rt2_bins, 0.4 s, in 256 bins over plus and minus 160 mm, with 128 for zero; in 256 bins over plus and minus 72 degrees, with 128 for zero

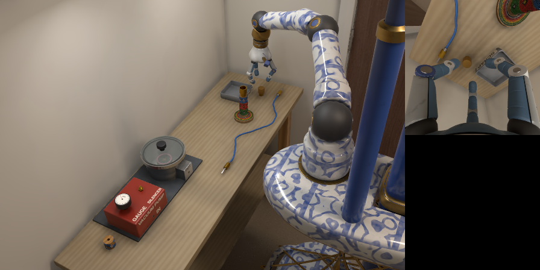R 477 -437 106, 2 2 -100, 98 19 3, 55, tips 0 -36 147, 31 17 146, -31 18 147. Base. Camera -144 919 1066, 44 -63 -64, -86 -51 -9

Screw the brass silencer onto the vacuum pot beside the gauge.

0 127 112 102 128 129 129 156 128 128 128 128 128 128 128 128 128 128 128 128
